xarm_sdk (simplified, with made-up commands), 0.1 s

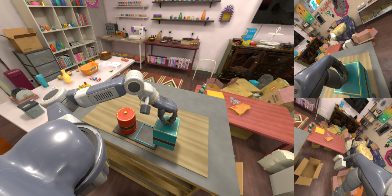R 560 -403 382, -1 0 -100, 97 -25 -1, 96, tips 15 -12 123, 21 106 124, 4 106 125, -13 107 122, -28 104 102. L 400 151 199, 2 -11 -99, -64 77 -9, 4, tips 15 -36 124, 25 -55 126, 6 -54 125, -11 -43 56, -22 -42 51. Base. Head 36 40. Camera 103 49 589, 62 45 -64, 58 -81 0
right.set_servo_cartesian([559.7, -403.4, 381.5, -179.7, -0.1, 75.7])
right.set_gripper_position(850)
right.move_thumb(15.0, -12.0, 123.1)
right.move_index(21.1, 105.6, 124.2)
right.move_middle(4.0, 106.3, 125.3)
right.move_ring(-12.5, 106.7, 121.6)
right.move_little(-28.1, 104.4, 102.2)
left.set_servo_cartesian([400.2, 150.6, 199.4, -174.5, -3.0, -140.6])
left.set_gripper_position(32)
left.move_thumb(15.4, -35.7, 124.2)
left.move_index(24.6, -54.9, 125.5)
left.move_middle(6.0, -53.6, 125.4)
left.move_ring(-10.6, -43.5, 55.5)
left.move_little(-22.1, -41.9, 50.7)
base.move(0.0, 0.0, 0.0)
head.move(35.6, 40.0)

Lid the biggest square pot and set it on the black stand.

right.set_servo_cartesian([559.8, -403.3, 382.2, -179.7, -0.2, 75.7])
left.set_servo_cartesian([394.3, 203.3, 199.9, -174.1, -3.0, -141.1])
left.set_gripper_position(0)
left.move_thumb(17.3, -51.1, 119.2)
left.move_index(22.1, -45.9, 121.9)
left.move_middle(5.7, -47.4, 122.0)
left.move_ring(-10.8, -43.8, 55.3)
left.move_little(-21.6, -41.6, 51.2)
base.move(0.0, -0.1, 0.0)
head.move(35.4, 39.9)
